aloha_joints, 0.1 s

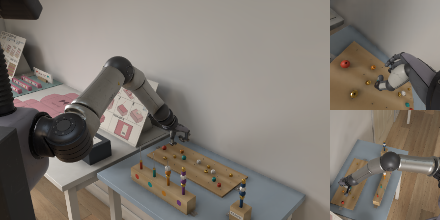R joints 116 10 -17 79 -57 -13 91, 582 -375 55, 0 0 -100, 64 -77 0, 18, tips 14 18 91, 14 60 91, 5 37 62, -8 34 55. Torso joints 786. Base. Camera -625 -527 764, 90 16 -41, 17 -99 -1
[2.018, 0.170, -0.289, 1.371, -0.997, -0.218, 1.580, 0.22, 0.014, 0.018, 0.091, 0.014, 0.060, 0.091, 0.005, 0.037, 0.062, -0.008, 0.034, 0.055, 0.786, 0.000, 0.000, 0.000]

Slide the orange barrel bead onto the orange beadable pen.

[1.899, 0.222, -0.220, 1.190, -0.964, -0.297, 1.541, 0.22, 0.014, 0.018, 0.090, 0.014, 0.060, 0.092, 0.005, 0.037, 0.062, -0.008, 0.033, 0.055, 0.786, 0.000, 0.000, 0.000]
